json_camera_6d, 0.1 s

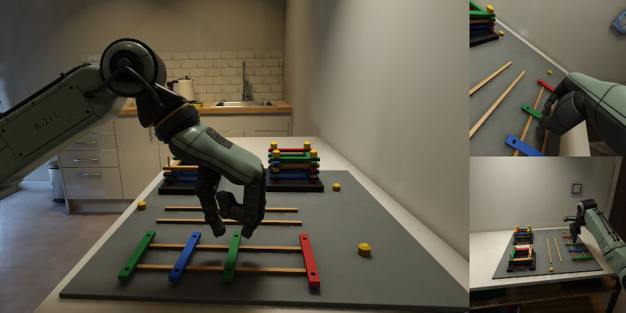R -3 107 446, 1 96 26, 99 2 -13, 11, tips 19 35 148, 21 78 150, 8 52 90, -13 48 79. Base. Camera 284, -2 -96 -26
{"arm": {"position": [-0.003, 0.107, 0.446], "rotation": [0.135, -0.261, 0.956, 0.991, 0.022, -0.134], "gripper": 0.011, "thumb": [0.019, 0.035, 0.148], "index": [0.021, 0.078, 0.150], "middle": [0.008, 0.052, 0.090], "ring": [-0.013, 0.048, 0.079]}, "base": [0.000, 0.000, 0.000]}

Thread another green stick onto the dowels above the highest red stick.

{"arm": {"position": [-0.002, 0.118, 0.449], "rotation": [0.135, -0.261, 0.956, 0.991, 0.022, -0.134], "gripper": 0.006, "thumb": [0.019, 0.038, 0.148], "index": [0.021, 0.074, 0.150], "middle": [0.008, 0.052, 0.090], "ring": [-0.013, 0.048, 0.079]}, "base": [0.000, 0.000, 0.000]}
